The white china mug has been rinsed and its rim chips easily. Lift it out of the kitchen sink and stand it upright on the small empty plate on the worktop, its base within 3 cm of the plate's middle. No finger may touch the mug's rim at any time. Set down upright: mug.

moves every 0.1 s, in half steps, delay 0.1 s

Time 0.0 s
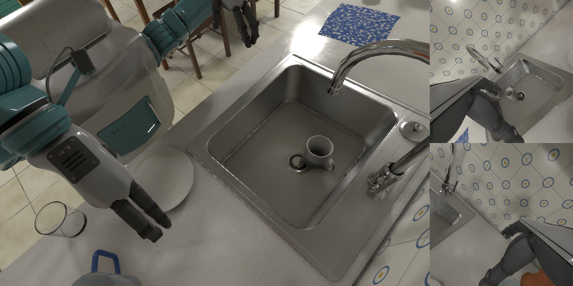C559 R459578275500600500570500429096t515488623i521606624m504606625e378563277 L496592383500600500430500571096t515512623i521394624m504394625e500590453

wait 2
L502502496502504500500
L503506492504512502500
L505510487506518503500
L506512483506526503500
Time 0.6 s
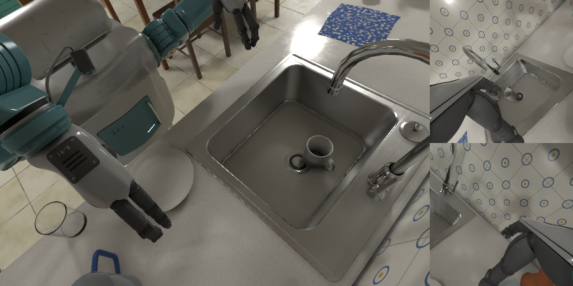C559 R459578275500600500570500429096t515488623i521606624m504606625e378563277 L496593382500600501433499574096t515512623i521394624m504394625e500590452

L508514477508532503500
L509520473509540505500
L515524468507544505500
L518528464505548506500
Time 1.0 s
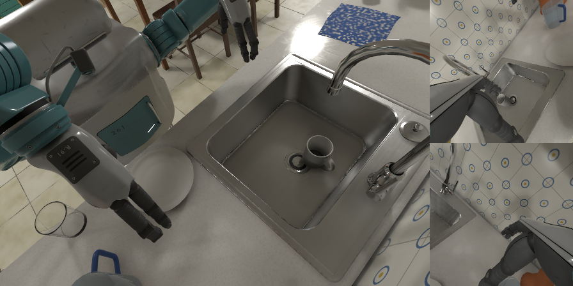C559 R459578275500600500570500429096t515488623i521606624m504606625e378563277 L498596377498600508455491589096t515512623i521394624m504394625e502591450

L522532459502552504500e509506487
L527536455498556502500e509506487
L533540452492556503500e510510485
L537546450488554501500
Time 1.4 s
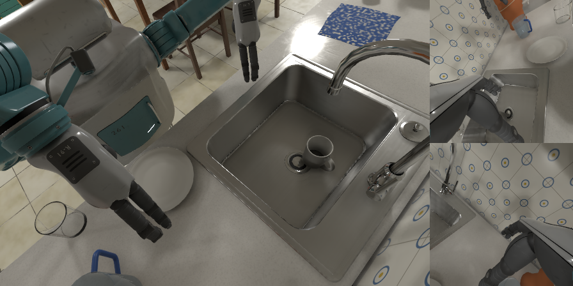C559 R459578275500600500570500429096t515488623i521606624m504606625e378563277 L504603368498599510493490599096t515512623i521394624m504394625e504592447

L543554449484552498500
L549558448481550494500
L553564450477546490500e510520485
L555568452474540487500e509518487
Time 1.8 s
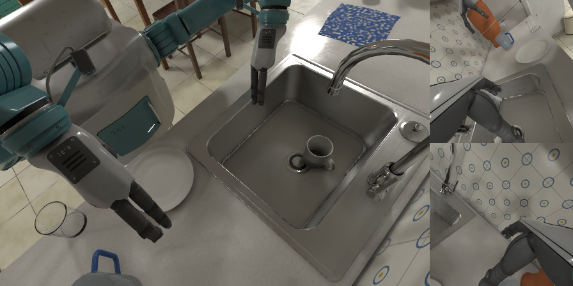C559 R459578275500600500570500429096t515488623i521606624m504606625e378563277 L513615357502600498530501596096t515512623i521394624m504394625e507596443

L560574455474536485500e509520487
L562578461476530480500e508522485
L565580467476526479500e507524489
L563580473477522474500e507524489
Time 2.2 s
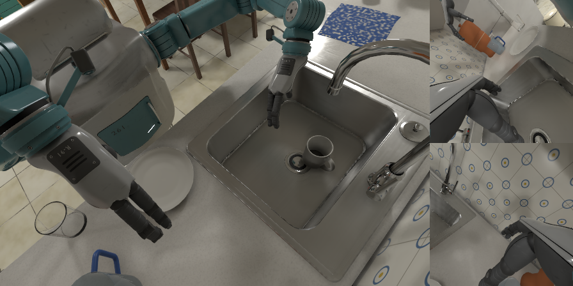C559 R459578275500600500570500429096t515488623i521606624m504606625e378563277 L527631347511597479553512584096t515512623i521394624m504394625e509600440

L562580479481518472500e505522491
L561578487485514471500e505522491
L555572492487512473500e503520494
L550566499489510475500e503520494
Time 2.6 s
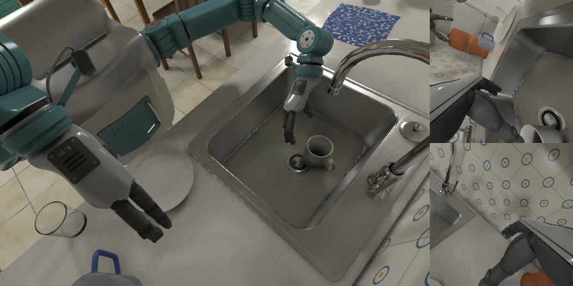C559 R459578275500600500570500429096t515488623i521606624m504606625e378563277 L540647343525590465565511575096t515512623i521394624m504394625e510605437

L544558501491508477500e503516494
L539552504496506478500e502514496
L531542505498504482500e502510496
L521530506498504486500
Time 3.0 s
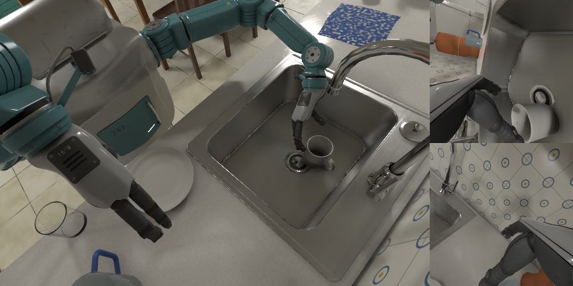C559 R459578275500600500570500429096t515488623i521606624m504606625e378563277 L550659343537583459570503571096t515512623i521394624m504394625e511609436

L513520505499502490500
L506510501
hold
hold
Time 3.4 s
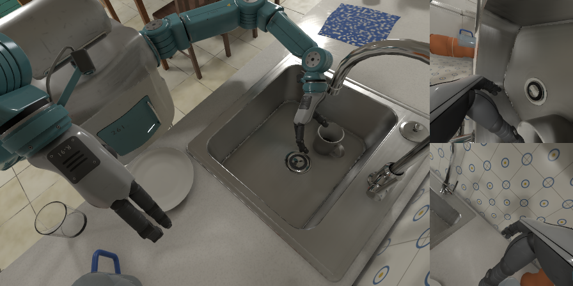C559 R459578275500600500570500429096t515488623i521606624m504606625e378563276 L553662344541581458571500570096t515512623i521394624m504394625e511610435

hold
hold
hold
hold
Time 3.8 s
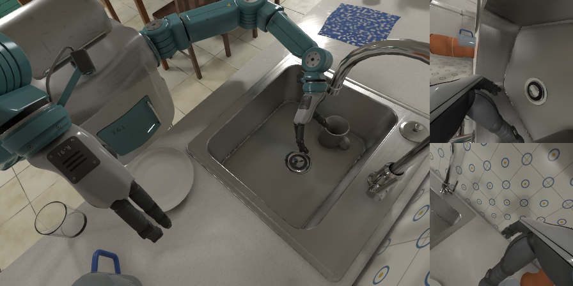C559 R459578275500600500570500429096t515488623i521606624m504606625e378563276 L552662344541581458571500570096t515512623i521394624m504394625e511610435

L507496505500494500500
L513492513500486502500
L520490518500478502500
L526490521500474502500
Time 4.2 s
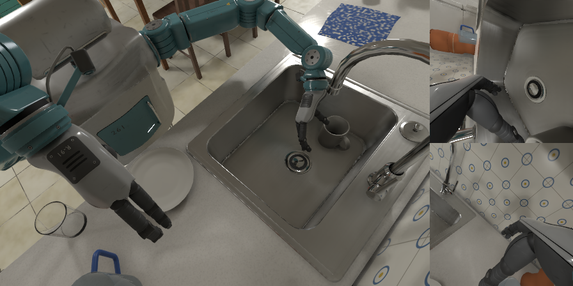C559 R459578275500600500570500429096t515488623i521606624m504606625e378563276 L554661346543581461566500575096t515512623i521394624m504394625e511610437

L531492527500470502500
L533496529502466502500
L533500529502466502500
L531504525500470502500
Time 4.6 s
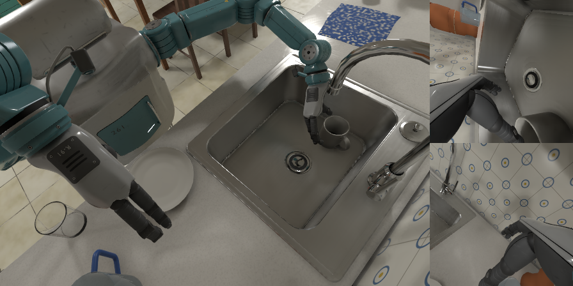C559 R459578275500600500570500429096t515488623i521606624m504606625e378563276 L561660352550582473548500588096t515512623i521394624m504394625e509609441

L527508523500472502500
L522510520502476502500
L518508516502480502500e498494504
L515508512500484502500e500492500
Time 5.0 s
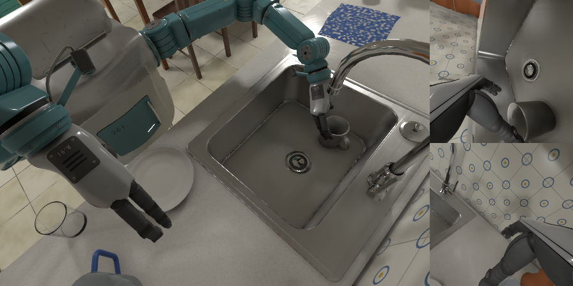C559 R459578275500600500570500429096t515488623i521606624m504606625e378563276 L566662357553583483530500595096t515512623i521394624m504394625e508608443

L511506509500488500500
L507506505500492500500
hold
L502502500
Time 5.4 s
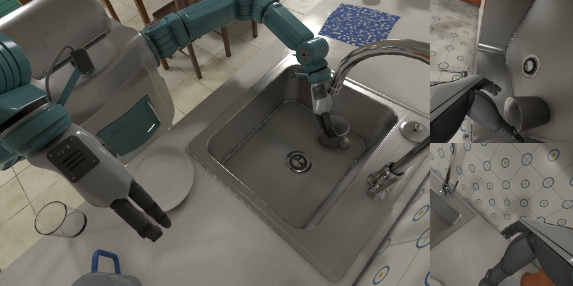C559 R459578275500600500570500429096t515488623i521606624m504606625e378563277 L569663359553584487522501598096t515512623i521394624m504394625e508607443

hold
hold
L502518498502500500500
L505538493
L507550493
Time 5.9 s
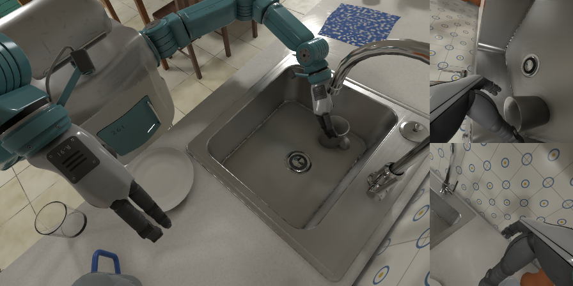C559 R459578275500600500570500429096t515488623i521606624m504606625e378563276 L569664359553584488522500598096t515512623i521394624m504394625e509608443

L508552495
L508552497
L508548499
L506538499
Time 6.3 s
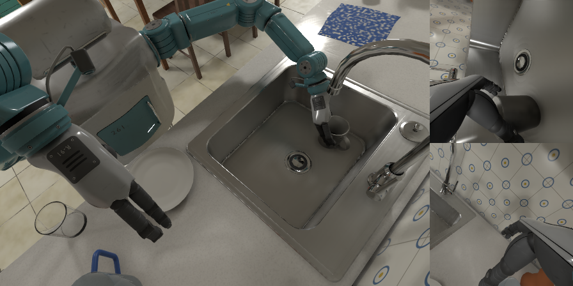C559 R459578275500600500570500429096t515488623i521606624m504606625e378563277 L570675358553584488522500598096t515512623i521394624m504394625e510611439

L504526500
L502514500
L500504500500498500500
hold
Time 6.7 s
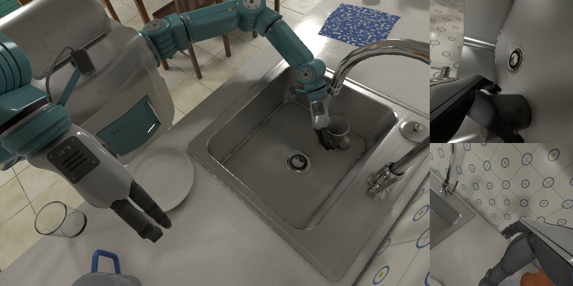C559 R459578275500600500570500429096t515488623i521606624m504606625e378563276 L571681358553584488522500598096t515512623i521394624m504394625e511614437

hold
hold
Lt500496501i500505501m500505500
hold
Li500505501m500505500
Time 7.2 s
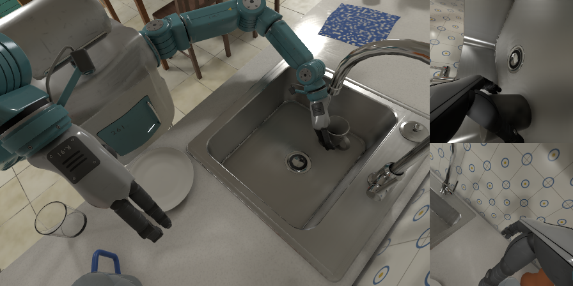C559 R459578275500600500570500429096t515488623i521606624m504606625e378563277 L571681358553584489521500598096t515510624i521397625m504396625e511614437

Lt500494500i500506500m500505500
Lt500494500m500505500
Lt500494500i500504500m500505500
Lt500494500i500505500m500505500
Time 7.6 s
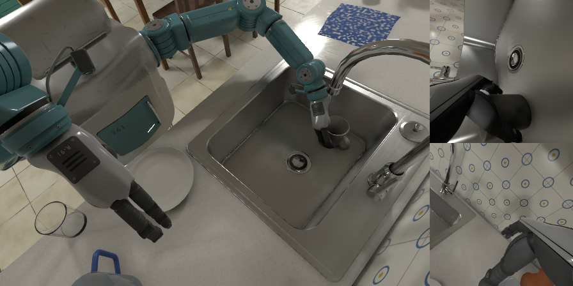C559 R459578275500600500570500429096t515488623i521606624m504606625e378563277 L571681358553584489521500598085t515503624i521404625m504402625e511614437

Lt500494500i500505500m500505500
Lt500494500m500505500
Lt500494500i500505500m500505500
Lt499500500i500505500m500505500
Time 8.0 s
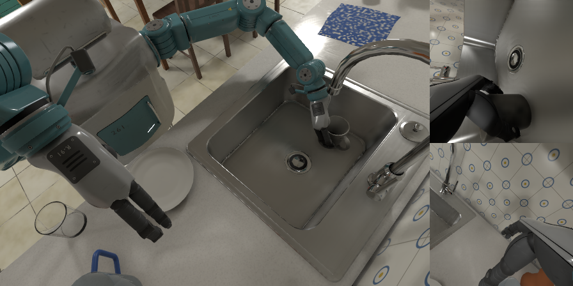C559 R459578275500600500570500429096t515488623i521606624m504606625e378563277 L571681358553584489521500598073t516497624i521409625m504408625e511614437

Li500505500m500501500
Lt500492500i500503500m500502500
Lt501477499i500510500m500505499
Lt502465496i499517499m500510499
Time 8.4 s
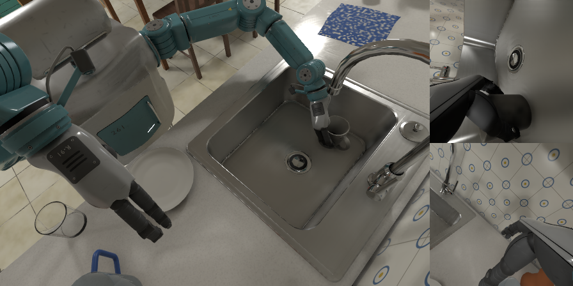C559 R459578275500600500570500429096t515488623i521606624m504606625e378563277 L571681358553584489521500598071t515497624i521413625m504410625e511614437

Lt502464495i499520498m500512498
L498490498t502464495i499523498m500514499
L496474496t502465494m500515498
L489450493e497474510
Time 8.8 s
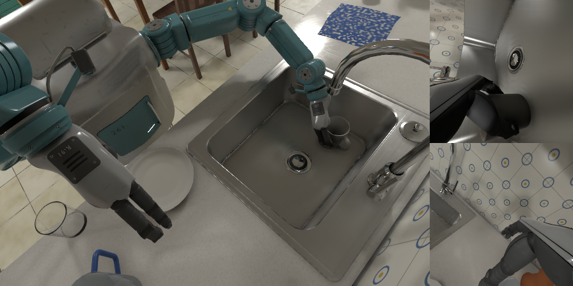C559 R459578275500600500570500429096t515488623i521606624m504606625e378563277 L571681358553584489521499598067t516494624i521413625m504410625e511613437

L483426492e496466515
L477408490e492468521
L475398489e490468521
L475394489e493470513
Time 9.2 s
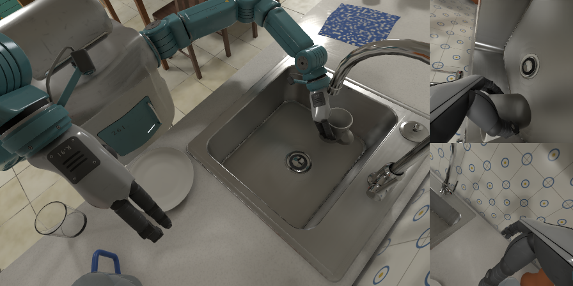C559 R459578275500600500570500429096t515488623i521606624m504606625e378563277 L567664356553584489521499598067t517494624i521413625m504410625e510607440

L472390487e495470509
L468394487500504500500e495474507
L462396486500510500500t500465494m501514498e494474503
L446408482500516500500
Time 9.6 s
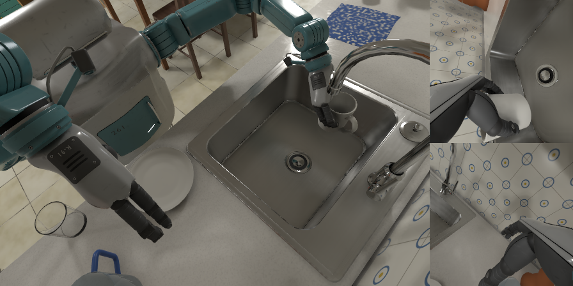C559 R459578275500600500570500429096t515488623i521606624m504606625e378563277 L561642353553584488523499597067t517494624i521413625m504410625e508601443

L427426478500522500500
L411448473500528502500
L402464472500532500500
L396476473498534500500
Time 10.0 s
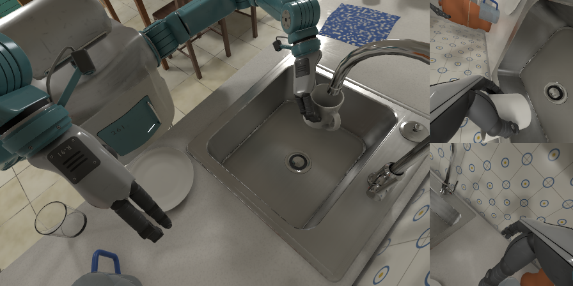C559 R459578275500600500570500429096t515488623i521606624m504606625e378563276 L545628347550584479540499592067t516494624i521413625m504410625e507598444

L395486473498534500500e498490498
L396494473500536500500e501490492
L396498471500538500500e502486486
L398500473500540502500
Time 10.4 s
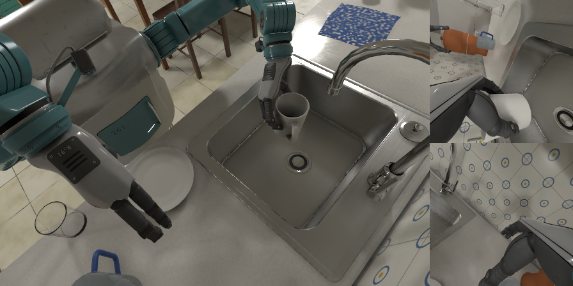C559 R459578275500600500570500429096t515488623i521606624m504606625e378563277 L523626341544584467562499579067t516494624i521413625m504410625e507596443

L399498475500540502500
L401500475500538502500
L400498473498538500500
L398498473498538500500e508484459
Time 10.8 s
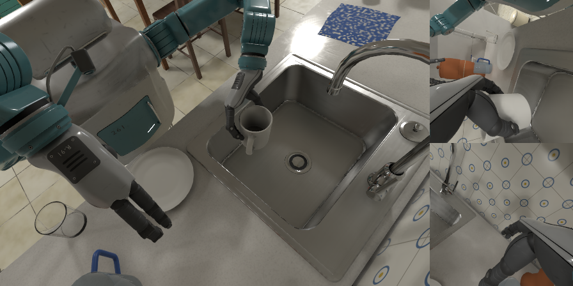C559 R459578275500600500570500429096t515488623i521606624m504606625e378563277 L501626334532584456581499558067t516494624i521413625m504410625e508594438

L396498473500538500500e507478449
L396498471500538502500e506478443
L396498471500536502500e505482433
L396498471498534500500e503482433
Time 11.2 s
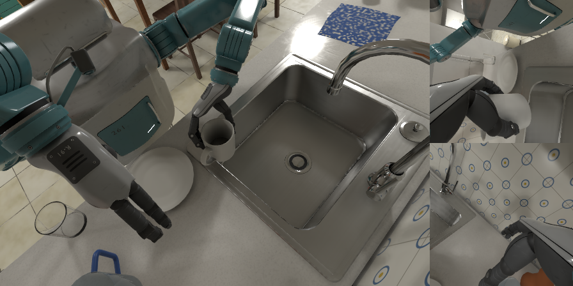C559 R459578275500600500570500429096t515488623i521606624m504606625e378563277 L482626328521584450593499537067t516494624i521413625m504410625e510590428

L396498471498532500500t499465494e498480426
L396500471500528500500e494478422
L400502471500524502500e488476423
L407506474500518502500e484480425
